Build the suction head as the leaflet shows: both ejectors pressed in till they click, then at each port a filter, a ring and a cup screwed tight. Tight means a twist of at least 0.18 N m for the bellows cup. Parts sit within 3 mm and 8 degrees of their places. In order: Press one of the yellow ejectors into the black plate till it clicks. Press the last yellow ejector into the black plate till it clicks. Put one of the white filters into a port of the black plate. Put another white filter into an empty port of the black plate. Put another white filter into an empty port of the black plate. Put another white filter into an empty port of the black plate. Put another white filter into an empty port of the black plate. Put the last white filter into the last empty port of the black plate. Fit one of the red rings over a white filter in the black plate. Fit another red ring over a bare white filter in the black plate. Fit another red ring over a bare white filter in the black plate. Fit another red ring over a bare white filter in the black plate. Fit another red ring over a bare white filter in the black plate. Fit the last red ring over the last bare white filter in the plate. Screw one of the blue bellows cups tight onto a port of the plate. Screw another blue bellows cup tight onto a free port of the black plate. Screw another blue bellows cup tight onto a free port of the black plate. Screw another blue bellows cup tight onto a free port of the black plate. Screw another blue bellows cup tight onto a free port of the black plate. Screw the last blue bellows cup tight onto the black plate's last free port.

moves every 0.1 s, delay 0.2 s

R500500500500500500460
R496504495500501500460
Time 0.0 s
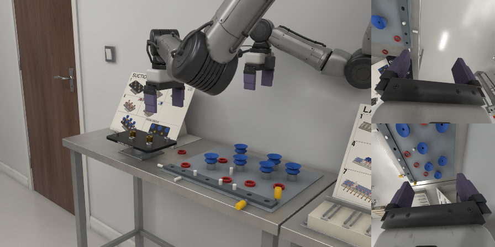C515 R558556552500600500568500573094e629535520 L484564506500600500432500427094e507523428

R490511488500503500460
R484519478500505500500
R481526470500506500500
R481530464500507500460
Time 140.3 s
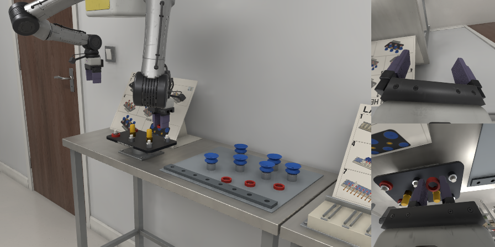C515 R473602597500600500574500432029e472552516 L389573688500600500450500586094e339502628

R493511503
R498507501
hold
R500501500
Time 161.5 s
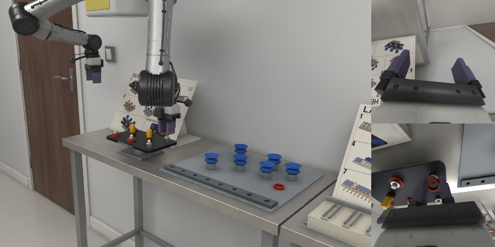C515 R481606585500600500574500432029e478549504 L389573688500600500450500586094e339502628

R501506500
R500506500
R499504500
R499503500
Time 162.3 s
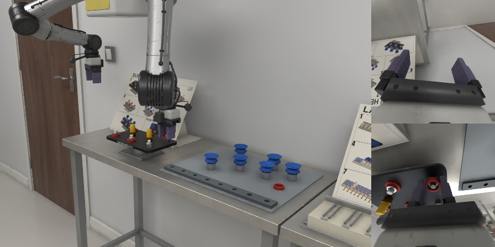C515 R481610585500600500574500432031e478549505 L389573688500600500450500586094e339502628

R502501500
R501501501
R501502501500500500504
R500504500
R500506500
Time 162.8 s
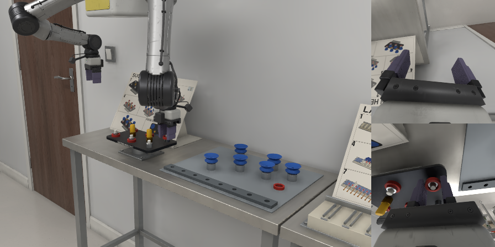C515 R481610585500600500574500432032e478549505 L389573688500600500450500586094e339502628

R500506500
R500506500
R500505500500500500516
hold
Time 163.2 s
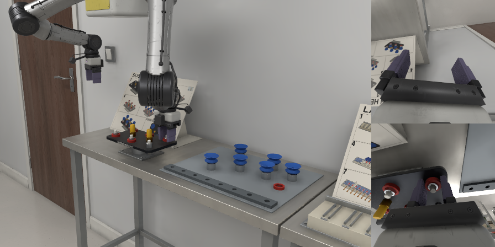C515 R481613585500600500574500432032e478549505 L389573688500600500450500586094e339502628

hold
hold
hold
hold
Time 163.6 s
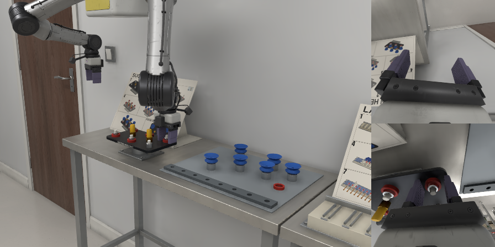C515 R481614585500600500574500432048e478549506 L389573688500600500450500586094e339502628

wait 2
R501486499
R504473497
R516471487
R529477477
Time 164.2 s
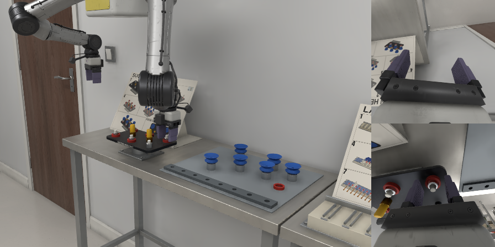C515 R481610585500600500574500432048e478549505 L389573688500600500450500586094e339502628

R539487469
R543497467e530484470
R544503466e531481471
R545503466e529479472
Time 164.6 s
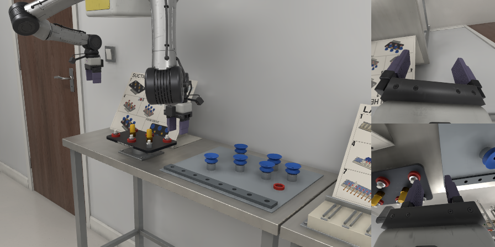C515 R494602575500600500574500433048e484545496 L389573688500600500450500586094e339502628

R544503466
R544503466
R545503466
R545503466
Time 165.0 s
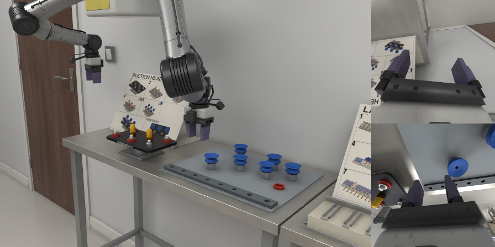C515 R512603560500600500574500433048e496537484 L389573688500600500450500586094e339502628

R544503466
R544503466
R544503466
R544502466
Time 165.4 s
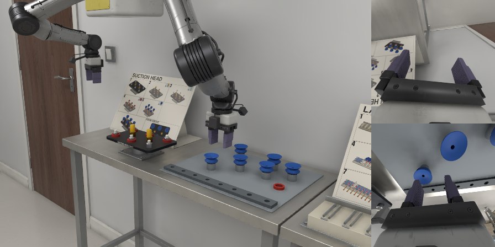C515 R530604545499600500574500432048e506527475 L389573688500600500450500586094e339502628

R544502466
R544503466
R544503466
R544504467
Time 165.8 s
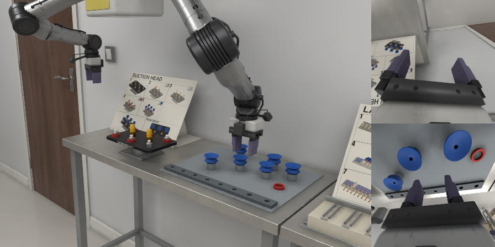C515 R549606531499600500574500433048e514518470 L389573688500600500450500586094e339502628

R541508468
R536513472
R523518482
R510520492
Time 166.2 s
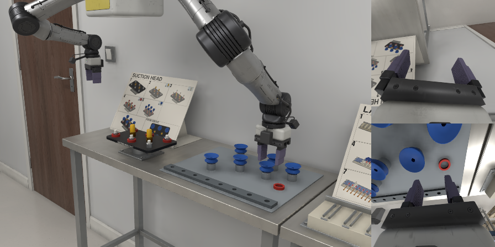C515 R566608516499600500574501433048e520514469 L389573688500600500450500586094e339502628

R502516498
R500510499
hold
hold
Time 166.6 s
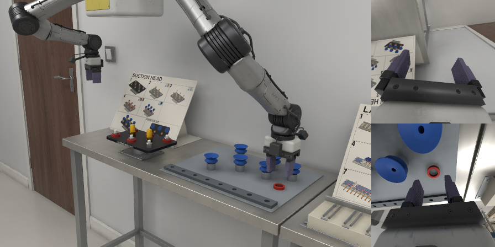C515 R571615513499600500574501433048e521518473 L389573688500600500450500586094e339502628

hold
hold
R500512501
R501523501
R500526502
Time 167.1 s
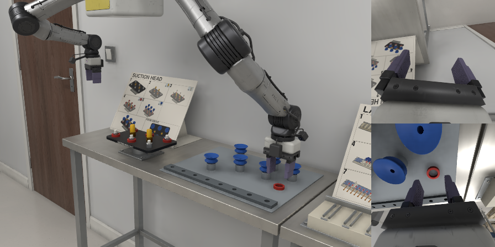C515 R571616513500600500574500433048e521518474 L389573688500600500450500586094e339502628

R500521500500500500480
R501514499
R500507500
R500502500
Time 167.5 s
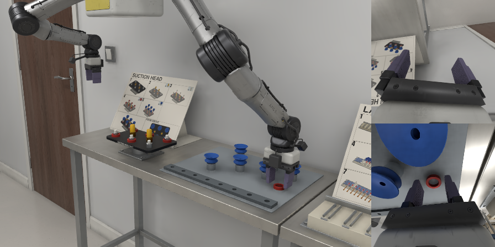C515 R571625513500600500574500432048e520524480 L389573688500600500450500586094e339502628

hold
hold
hold
hold
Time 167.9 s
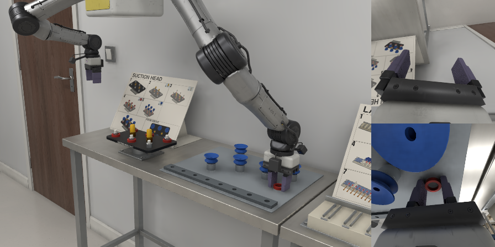C515 R571627513500600500574500433032e520526481 L389573688500600500450500586094e339502628

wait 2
R494490502
R485480504
R469480506
R455487510
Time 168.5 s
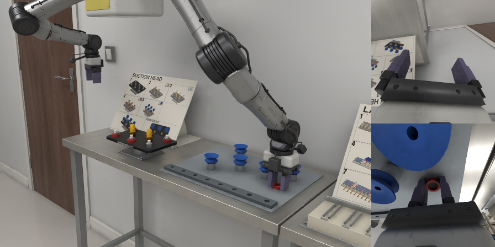C515 R570626514500600500574500432029e520525480 L389573688500600500450500586094e339502628

R447492514
R447492514
R448491515
R448491516500500500500
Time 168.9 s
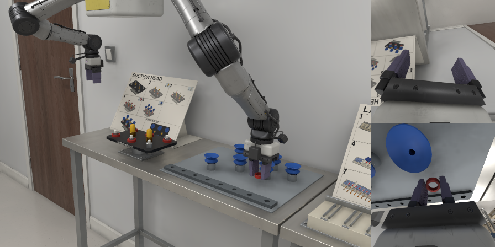C515 R554619518500600500574500433029e514519471 L389573688500600500450500586094e339502629

R448491519
R450491521
R452490523
R452490525
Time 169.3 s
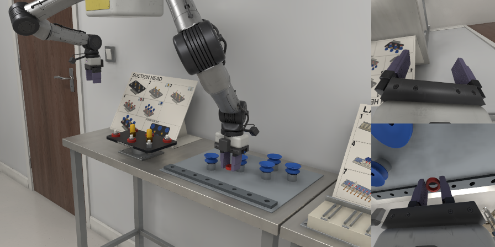C515 R532615525500600500574500433029e505519467 L389573688500600500450500586094e339502628

R452491527
R453491529
R455490530
R455490530
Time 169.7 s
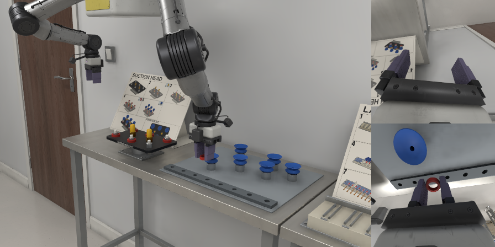C515 R512611536500600500574500433029e494523468 L389573688500600500450500586094e339502628

R455490531
R455490531
R455490530
R455490529
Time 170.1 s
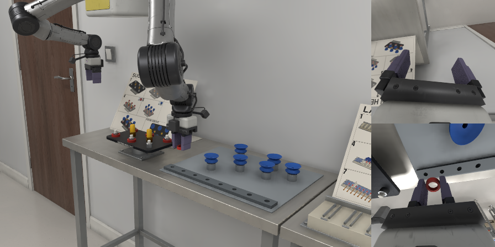C515 R493607549500600500574500432029e482530474 L389573688500600500450500586094e339502628

R457491529
R460493527
R470501520
R482509512
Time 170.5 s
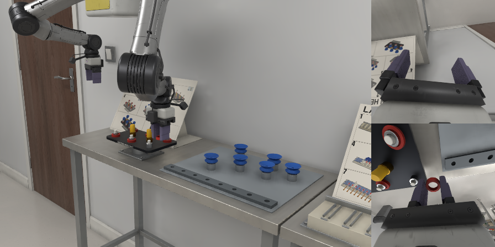C515 R475602562500600500574500433029e468536483 L389573688500600500450500586094e339502628

R493510505
R498507501e503502502
hold
hold
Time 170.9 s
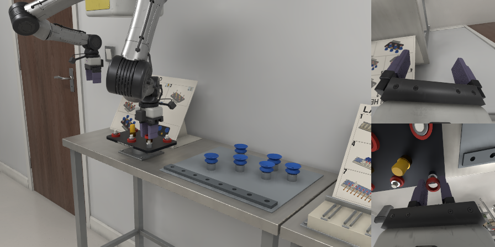C515 R466605568500600500574500433029e461539489 L389573688500600500450500586094e339502628

hold
R500501500
R500503500
R500504500
R500505500
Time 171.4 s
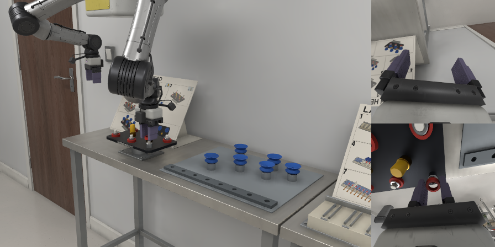C515 R466605568500600500574500433029e462539489 L389573688500600500450500586094e339502628

R500506500
R500506500
R500506501
R500505501
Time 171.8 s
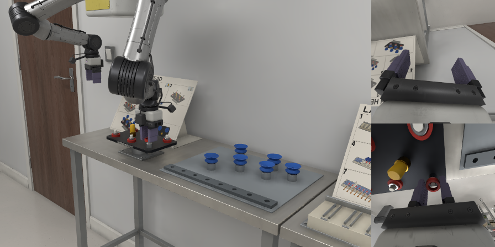C515 R466608568500600500574500433029e463540489 L389573688500600500450500586094e339502628

R499503501
R499502500
R500501499500500500497
R500501498500500500506
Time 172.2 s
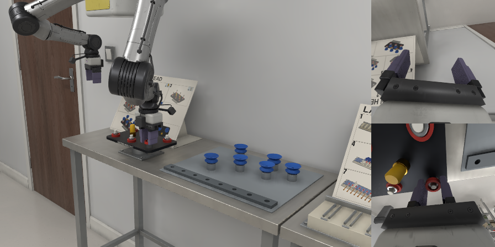C515 R466610569500600500574500433031e462540490 L389573688500600500450500586094e339502628

R501502499
hold
R501501501
R500502501500500500504
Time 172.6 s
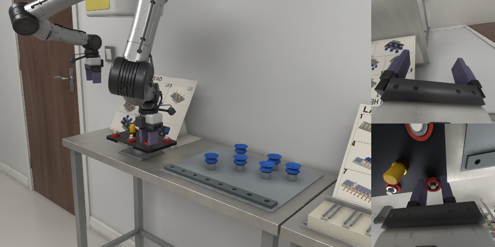C515 R466610568500600500574500433032e463540490 L389573688500600500450500586094e339502628

R500504501
R500505500
R500506500
R500506500
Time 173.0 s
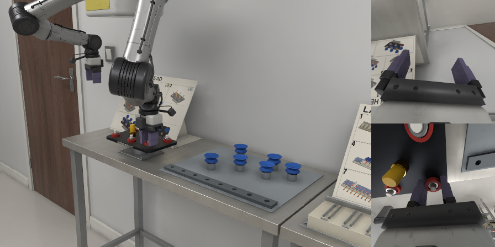C515 R466611568500600500574500433032e463540491 L389573688500600500450500586094e339502628

R500504500500500500516
hold
hold
hold
